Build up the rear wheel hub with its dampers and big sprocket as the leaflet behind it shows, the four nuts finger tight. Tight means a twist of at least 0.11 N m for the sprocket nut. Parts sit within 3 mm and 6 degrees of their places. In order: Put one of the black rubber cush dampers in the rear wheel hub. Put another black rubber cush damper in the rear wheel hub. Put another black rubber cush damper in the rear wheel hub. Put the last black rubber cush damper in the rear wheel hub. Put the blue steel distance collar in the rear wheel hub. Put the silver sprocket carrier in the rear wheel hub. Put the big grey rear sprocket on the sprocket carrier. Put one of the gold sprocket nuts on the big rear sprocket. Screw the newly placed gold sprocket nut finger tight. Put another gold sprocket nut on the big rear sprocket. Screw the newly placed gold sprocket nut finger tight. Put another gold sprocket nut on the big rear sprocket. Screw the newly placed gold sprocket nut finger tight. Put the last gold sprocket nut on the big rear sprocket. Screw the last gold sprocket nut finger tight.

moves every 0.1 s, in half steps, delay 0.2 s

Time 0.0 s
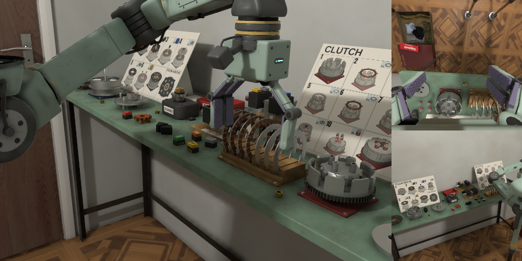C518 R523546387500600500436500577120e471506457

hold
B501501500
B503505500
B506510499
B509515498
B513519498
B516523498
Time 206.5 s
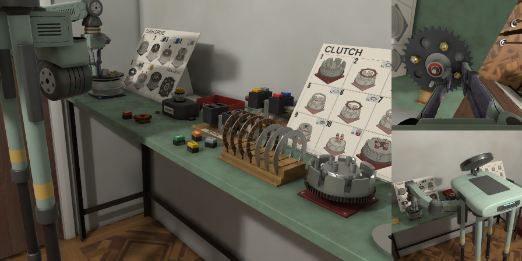C518 R399562631500600500454500411020e347516559

R500502500
hold
hold
hold
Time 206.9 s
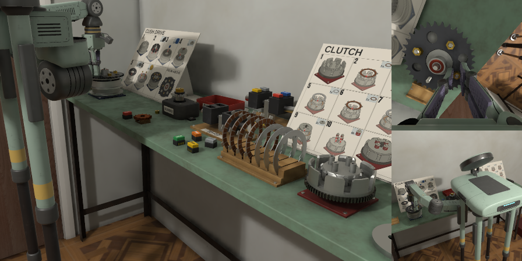C518 R399562631500600500466500406014e347515559

hold
hold
R502502500500502500500
R500502500500516500500
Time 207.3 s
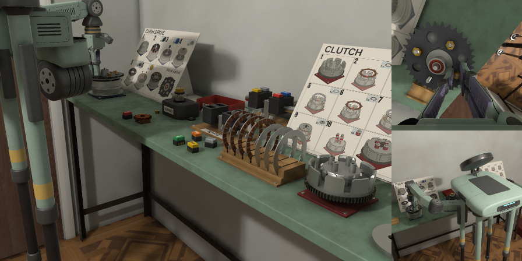C518 R399562631500600500466500406013e347515559

R500502500500532500500
R500502498500548500500
R500502498500562500500
R500502498500570500500
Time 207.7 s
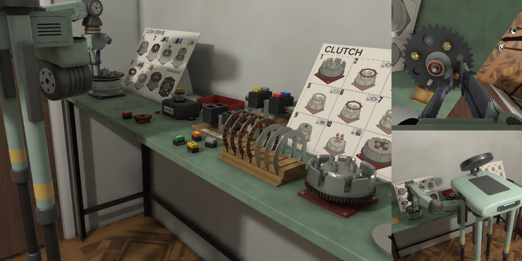C518 R399562631500600500453500412013e347516559

R500502498500572500500
R498502498500572500500
R498502498500566500500
R498502500500544500500
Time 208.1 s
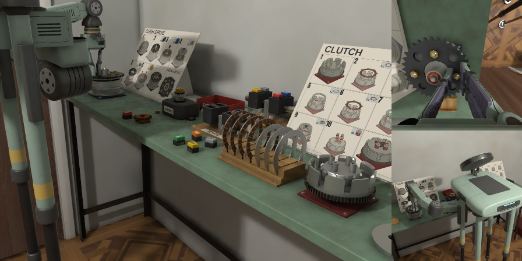C518 R399562630500600500414500449015e345520560

R500502500500520500500
hold
hold
R502502502500502500510
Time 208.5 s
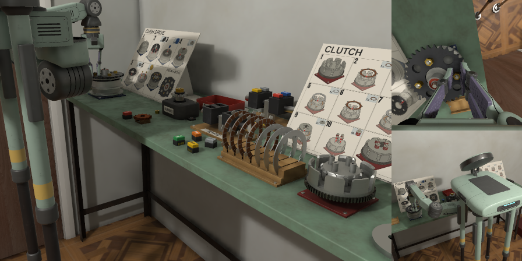C518 R398562630500600500406500466015e345521560

R500502502500500500507
hold
R500502500
hold
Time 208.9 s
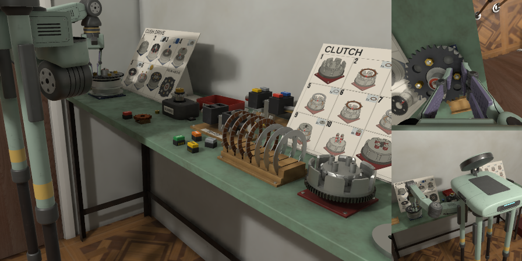C518 R398562630500600500406500466022e345521560

hold
R500482500
R504460496e510472498
R527444479500492500500
R551444455500482500505
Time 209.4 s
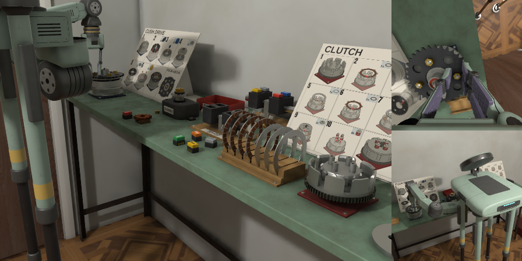C518 R398560630500600500406500466022e345521560

R576462434500474500500
R588484422500470500500e510478498
R594498419498468500500e512486506
R596500419498468498500e518490514
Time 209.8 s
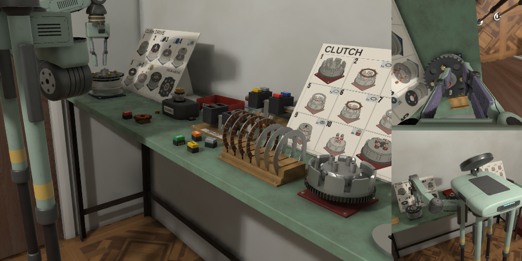C518 R408550622500600501410500456027e348512559

R596500419498468498500e523498525
R596500417500468498500e531500533
R596502417500468498500e539500539
R596502419498466498500e547496541
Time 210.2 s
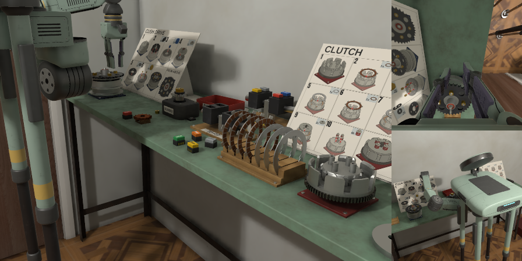C518 R430549602500600500425500434027e353510563

R596502419498466498500e559502550
R594504419498468500500e567498550
R590518422498470500500e571506552
R584534426500472498500e571502544
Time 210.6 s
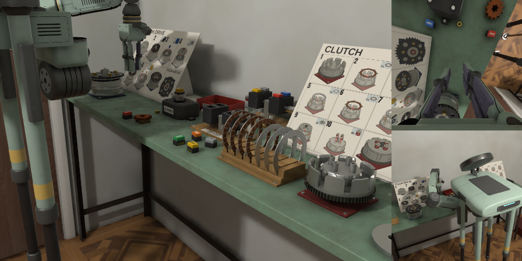C518 R448549586500600501441501419027e362509570

R564556446500478498500
R543568463498486498500
R522562483498492498500e517532524
R508546494e509550526
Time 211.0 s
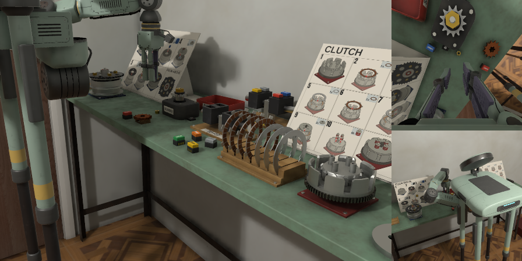C518 R466558570499600501459500409027e377509579

R500524500e502540518
R500510500e500516506
hold
hold
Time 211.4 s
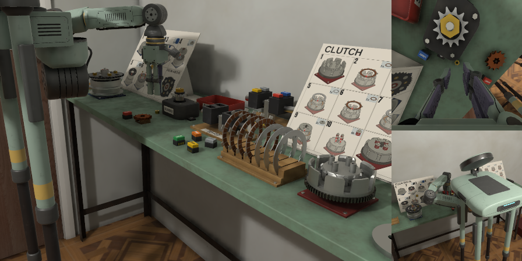C518 R467566569500600500461500408027e379516583

hold
R500512500500510500500
R500526498500520500500
R500540498500516500500
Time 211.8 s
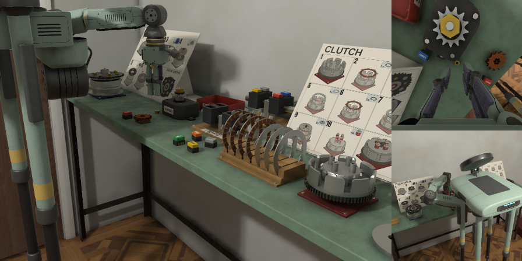C518 R468567569500600500460500408027e379516583

R500544500
R498548500
R500546500
R500538500
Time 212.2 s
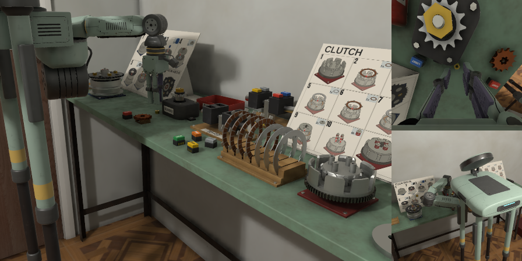C518 R467575569500600500452500412027e379520584

R500530500
R500518500
R500510500
hold
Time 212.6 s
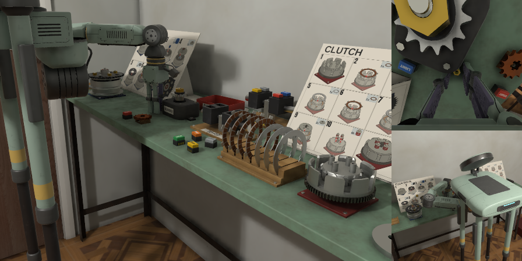C518 R468583569500600500453500412027e379524585

hold
R500500500500500500473
hold
hold
hold
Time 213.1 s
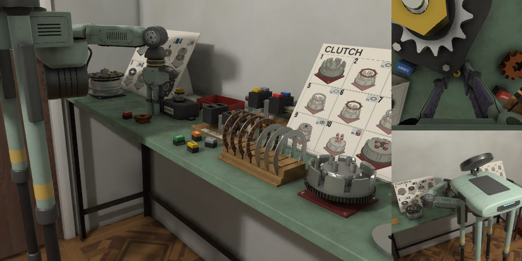C518 R468584569500600500453500412027e379525586

hold
hold
hold
hold
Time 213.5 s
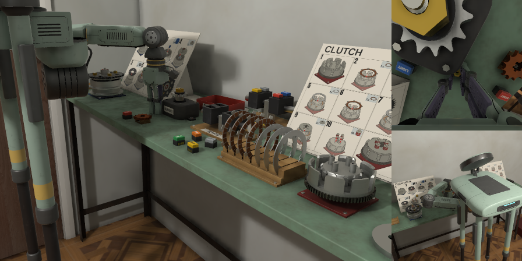C518 R468584569500600500453500412014e379525586

hold
hold
R500478500
R500452500
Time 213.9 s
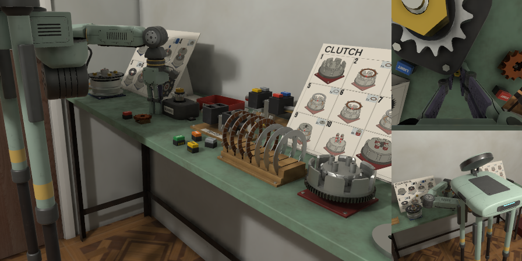C518 R468584569500600500453500412013e379525586

R500422500
R500402500
R498392502500496500500
R494392508500490500500
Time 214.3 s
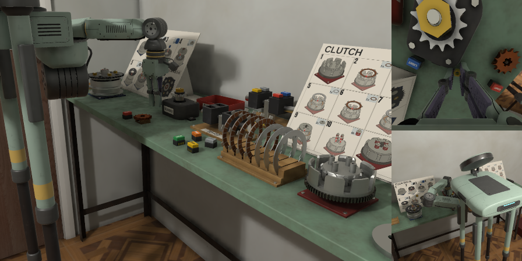C518 R467574569500600500453500412013e379520584

R479402523500464502500
R465422539498438502500e475468473
R455452553498418500500e463490477
R448482559500408500500e457502477
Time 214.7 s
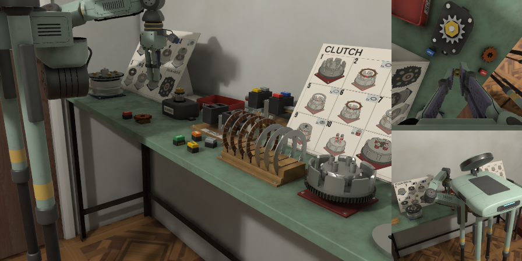C518 R466552571500600500463501407013e378510580

R446498563500402502500e453496471
R446500561500404500500e459498471
R444500562502402500500e461504475
R446500561502404502500e467502477
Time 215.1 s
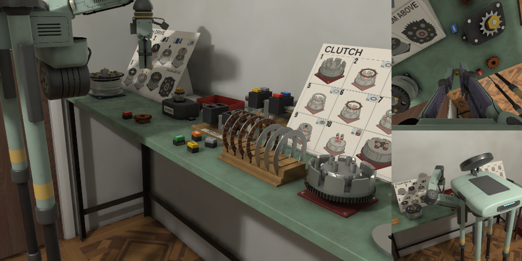C518 R455546583500600499527499404013e369509575

R446500561500404502500e473496477
R446500561500402500500e475502481
R446500561502402500500e478506485
R448502561502406502500e482504488
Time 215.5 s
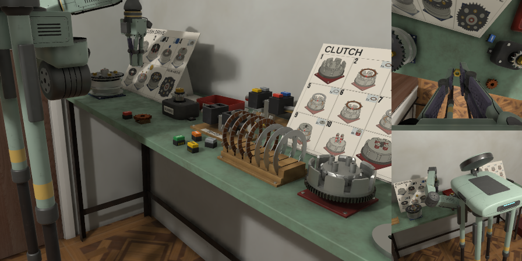C518 R444546596500600499583500445013e361509569

R446500561502404502500e486500488
R446500559500404500500e488500490
R446500561500404500500e492502494
R446500561502404500500e494502496
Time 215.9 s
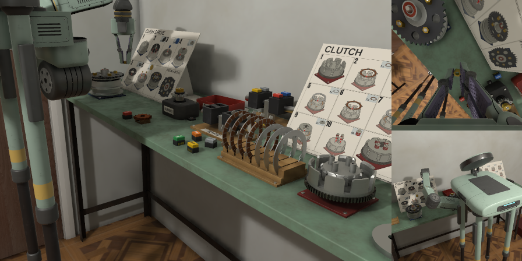C518 R431546611500600500597500522013e356510566

R448500561502404502500e498502500
R448500559500406502500e502498500
R448500561500404500500e504500504
R448500561502404500500e506498504
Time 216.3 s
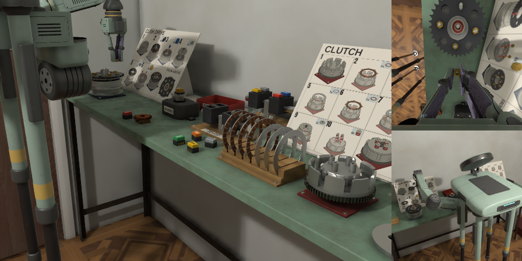C518 R421546622500600500566500575013e356511566

R448500561502404502500e510502508
R446500561502404502500e512502510
R450500557502410500500e514498512
R455502553502416500500
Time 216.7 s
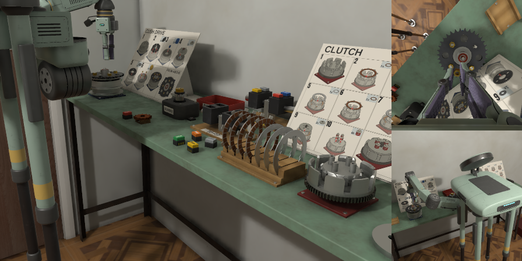C518 R410546635500600499500501600013e357511567

R467514537502440502500
R481522521500464502500
R494524510500484500500
R498520502e496498496
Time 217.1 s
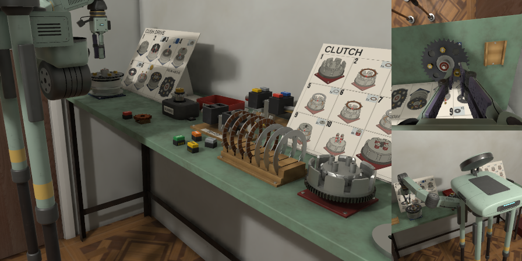C518 R400548647500600500443500582013e360511570

R500512500e496494494
R500504500
hold
hold
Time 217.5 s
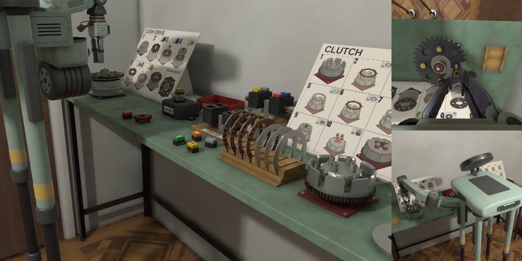C518 R400551647500600500439500579013e360511569

hold
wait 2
R504510498500490500500
R506522498502480500500
R504530500502484500500
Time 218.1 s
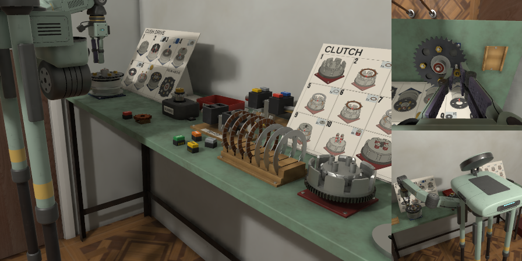C518 R400551647500600500439500579013e360511569

R500528500500492500500
R500524500
R500518500
hold
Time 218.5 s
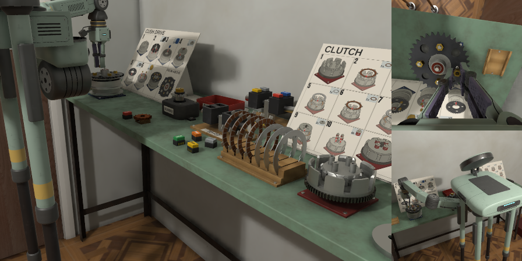C518 R401557647500600500431500573013e358512569

R500504500
R500500500
hold
hold
R500504500
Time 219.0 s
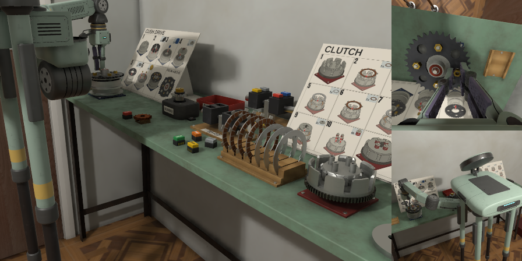C518 R401559647500600500431500573013e358513569

R500508500500508500500
R500508500500550500500
R500504500500594500500
R500502500500618500500
R500502500500620500500
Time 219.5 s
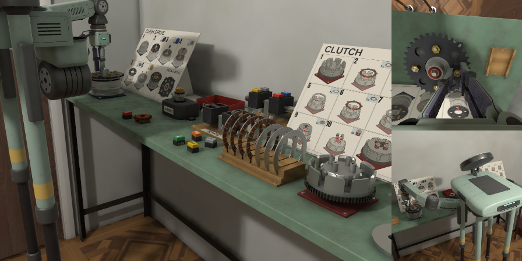C518 R401560647500600500451500587013e357516570

R500502500500624500500
R500502500500624500500
R500502500500622500500
R500502500500624500500
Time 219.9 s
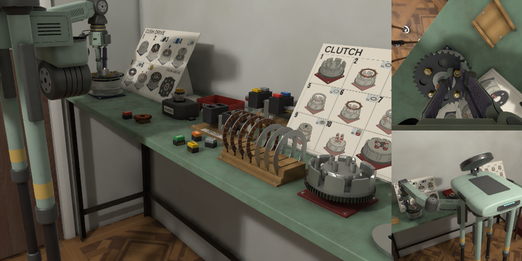C518 R400560647500600500536500593013e357519571

R500502500500622500500
R500502500500624500500e500496498
R500502500500622500500
R502502500500622500500
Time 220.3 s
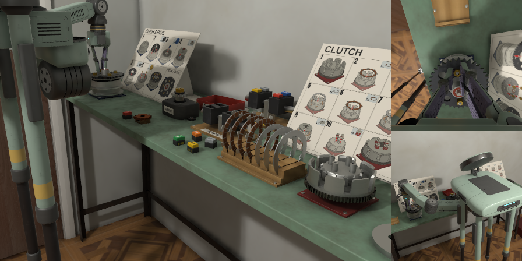C518 R400560647500600500592500540013e356521571

R502502500498624500500
R502502500498624500500e502496500
R502502500500622500500
R502502500500624500500
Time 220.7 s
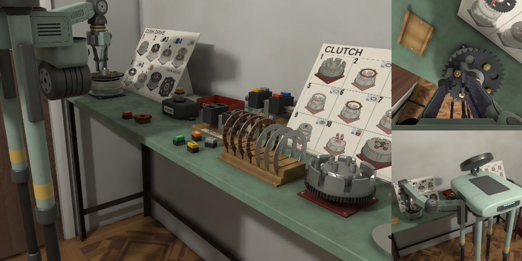C518 R400560648500600500583500444013e357521572

R502502500498622500500
R502502500498622500500e504494500
R502502500500622500500e502484496
R502502498500622500500
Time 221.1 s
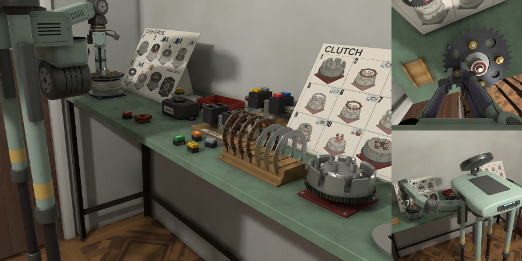C518 R400560648500600500508500400013e357522572

R502502498500622500500
R502502498498622500500e500506502
R502502498500622500500e502490500
R502502498500622500500
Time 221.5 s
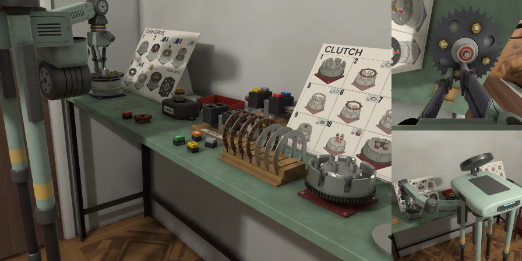C518 R401560648500600500435500424013e357522572

R502502498500624500500
R500502498500614500500
R500502498500572500500
hold
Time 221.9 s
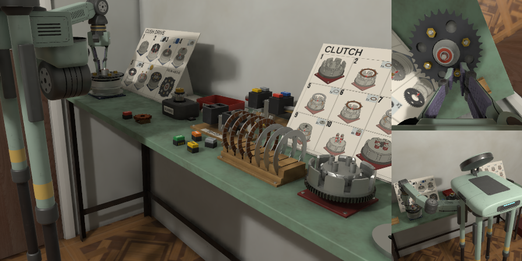C518 R401561647500600500401500514013e356523572

hold
hold
R502502500500500502510
R502502500500500502507
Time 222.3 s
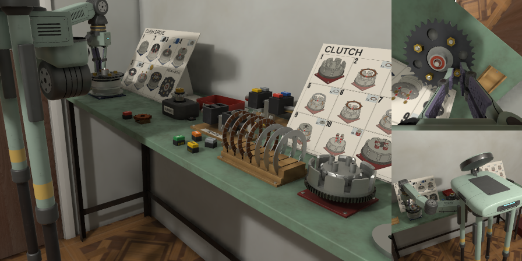C518 R401561647500600500406500535013e356523572

hold
hold
R498500500500472498500
R498500500500426498500
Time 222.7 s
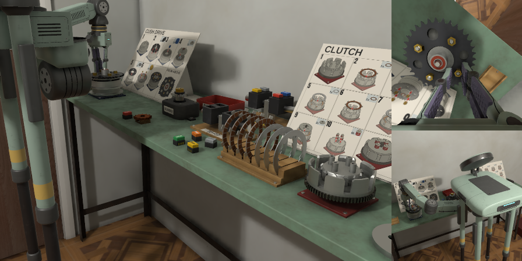C518 R401561647499600500406499535020e357523572

R498500500500392500500
R500498502500380500500
R498500502500380500500
R494500504500380500500e504478494
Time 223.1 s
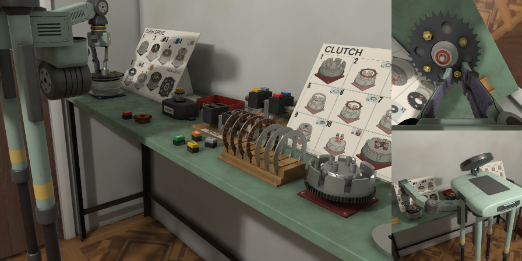C518 R401561647500600500400500490020e357522572

R494500502500382500500
R494500500500380500500
R496500498500378500500
R500500498502382500500
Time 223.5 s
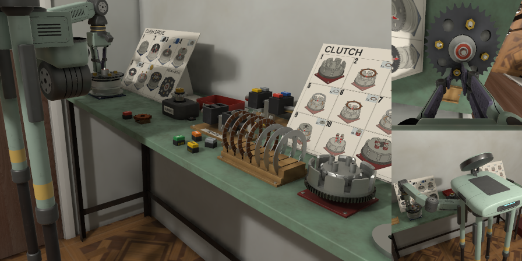C518 R400561648500600500454499411020e357517570

R504500498502382500500
R508500500500380500500
R508498504500378500500e508490502
R506500506500380500500e504502504
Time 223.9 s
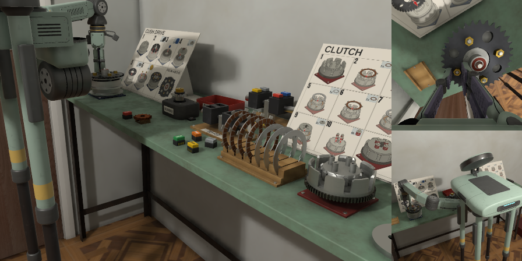C518 R400561648500600500528500404020e358514569

R500500506500380498500
R498500504500380500500e500504500
R496500500500378500500
R498502494500378500500e496494492
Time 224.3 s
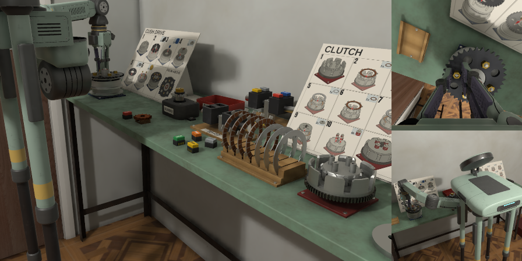C518 R401561649500600500592500460020e359512570

R498500492500382500500e492502494
R500498494500378500500e494504498
R502500498500382500500e498498498
R502500498500382502500e498504500
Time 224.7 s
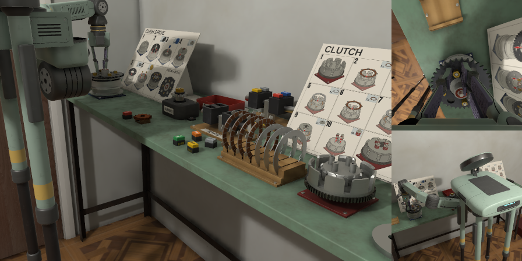C518 R400561648500600500588500547020e358512569

R500500500500380502500
R502500500500380500500e502498500
R502500500500380500500e500506502
R500500500500380500500
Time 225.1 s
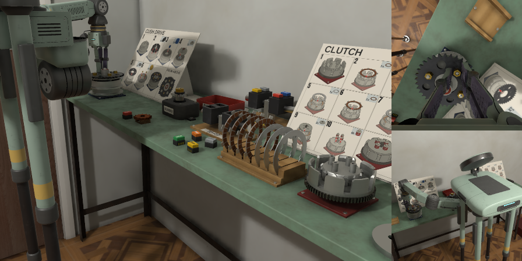C518 R400561647500600500520500598020e358512569

R500500500500400500500
R500500500500438500500e500498498
R500500500500468500480
R500500500500488500500
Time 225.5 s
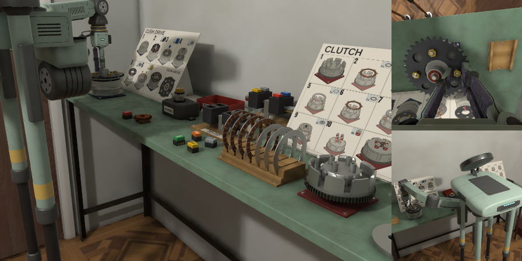C518 R401561647500600500438500578020e358511568

hold
R500500500
hold
hold
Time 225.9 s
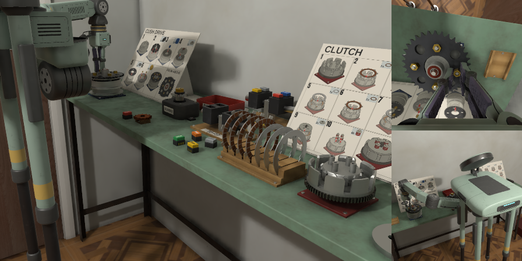C518 R401561647500600500431500572014e358512569

hold
hold
R500500500500526500500
R500500500500574500500e494520504
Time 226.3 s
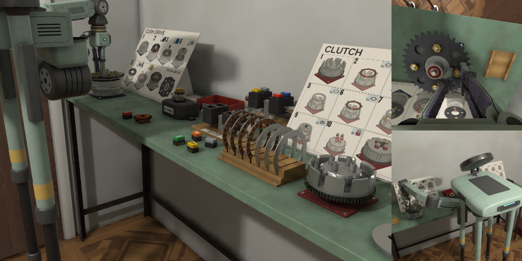C518 R401561647500600500431500573013e358512569

R500500500500610500500
R500500500500620500500
R500500500500620500500
R500500500500622500500
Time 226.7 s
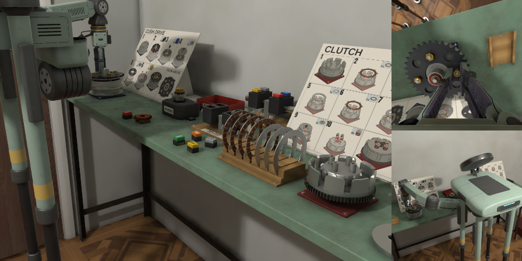C518 R400561647500600500482500598013e357516570

R500500500500624498500
R500500500500624498500
R500500500500622500500
R502500500500622500500
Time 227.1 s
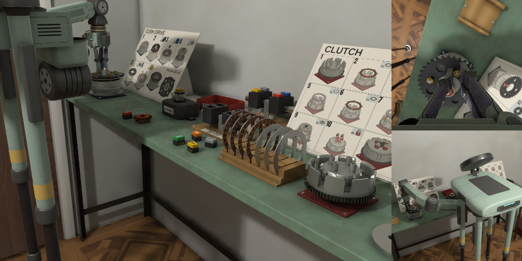C518 R400561647500600500565500576013e356520571

R502500500500622500500
R502500500500624500500e502496502
R502500500498622500500
R502500500500624500500
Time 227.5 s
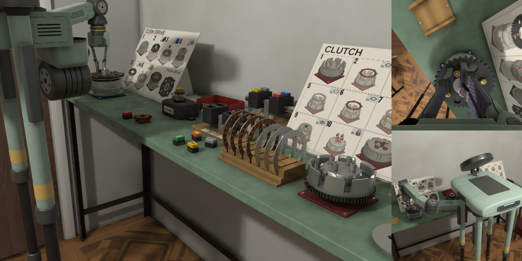C518 R400561647500600500600500508013e356522571

R502500500500622500500
R502500500498624500500e502490496
R502500500498620500500
R502500500500622500500
